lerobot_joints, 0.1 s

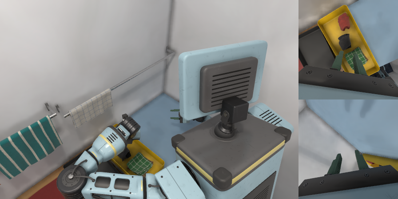R joints 23 13 -14 124 21 -64 -55, 506 -137 137, 76 40 -51, -65 38 -66, 40. L joints 114 62 -95 133 74 -80 48, 421 241 229, 32 -4 -95, -41 -91 -10, 30. Torso joints 463. Base. Camera -122 456 1099, 60 -39 -70, -52 -85 2
{"right_j1.pos": 23.0, "right_j2.pos": 12.6, "right_j3.pos": -14.0, "right_j4.pos": 123.9, "right_j5.pos": 21.1, "right_j6.pos": -64.3, "right_j7.pos": -55.1, "right_grip.pos": 36, "left_j1.pos": 114.0, "left_j2.pos": 61.6, "left_j3.pos": -94.6, "left_j4.pos": 133.1, "left_j5.pos": 74.0, "left_j6.pos": -80.0, "left_j7.pos": 47.7, "left_grip.pos": 27, "t1.pos": 463.4, "forward.pos": 0.0, "left.pos": 0.0, "turn_left.pos": 0.0}

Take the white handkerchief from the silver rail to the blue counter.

{"right_j1.pos": 22.8, "right_j2.pos": 12.6, "right_j3.pos": -14.1, "right_j4.pos": 123.7, "right_j5.pos": 21.1, "right_j6.pos": -64.1, "right_j7.pos": -55.2, "right_grip.pos": 37, "left_j1.pos": 117.0, "left_j2.pos": 60.3, "left_j3.pos": -93.7, "left_j4.pos": 131.3, "left_j5.pos": 75.6, "left_j6.pos": -81.6, "left_j7.pos": 54.7, "left_grip.pos": 27, "t1.pos": 464.4, "forward.pos": 0.0, "left.pos": 0.0, "turn_left.pos": 0.0}
